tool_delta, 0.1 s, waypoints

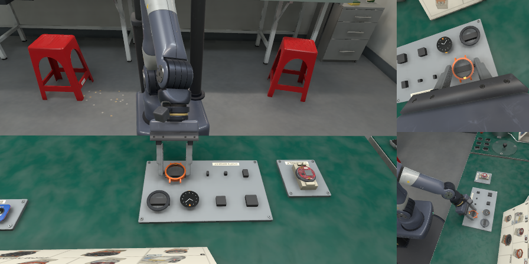R -38 480 382, 2 80 -59, -100 -1 -4, 54. Camera 513, 3 68 73, 100 -4 0

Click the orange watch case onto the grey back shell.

R509500488500500501488
